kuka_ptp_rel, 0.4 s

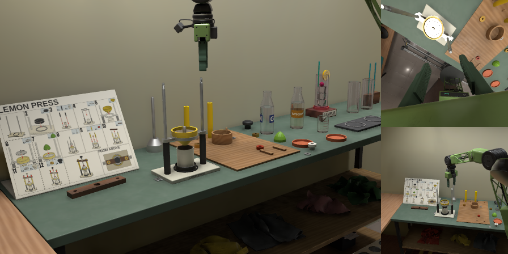R joints -16 24 86 0 69 -3, 804 213 343, 1 0 -100, 33 -95 0, 61. Torso joints 560. Base. Camera 239 1569 536, 40 -88 -25, -91 -41 -3

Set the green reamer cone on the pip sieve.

PTP_REL {A1 3.50, A2 -4.33, A3 13.39, A4 0.00, A5 -9.07, A6 -3.50}
